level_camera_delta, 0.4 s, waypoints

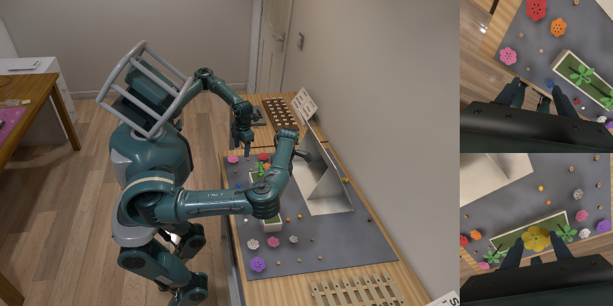R 206 812 807, 0 100 0, 0 0 -100, 53. L 67 839 1023, 1 100 0, 52 -1 -86, 66. Base. Camera 1000, 1 64 77, 100 -2 0

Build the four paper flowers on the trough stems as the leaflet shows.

R456483568500486500497 L470559577500488501500 B500500500
